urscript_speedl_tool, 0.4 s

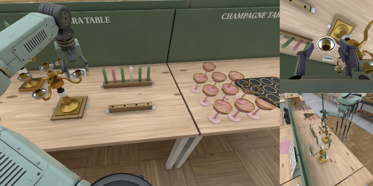R -301 352 512, -11 98 16, -88 -2 -47, 76. Base. Camera 1353, 0 70 71, 100 0 0

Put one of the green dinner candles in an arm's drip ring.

speedl(in_tool([-0.065, -0.096, -0.073, 0.06, -0.31, 0.17]), a=5)
rq_move(95)
set_base([0.000, 0.000, 0.000])
